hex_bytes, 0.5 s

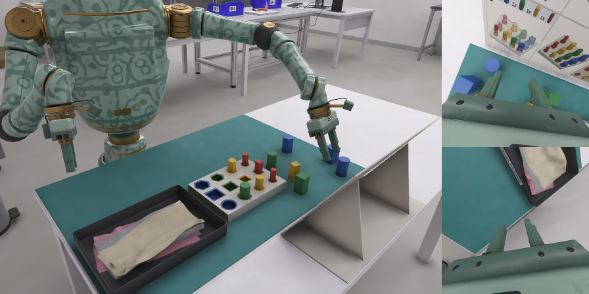R -376 460 714, 12 94 -32, 32 -34 -88, 39. L 346 515 884, 34 90 -29, -65 -1 -76, 57. Base. Camera 1367, 1 49 87, 100 -1 0

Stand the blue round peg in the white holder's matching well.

800800800800800800A4B90F55F8D582A8437A17BA800800800
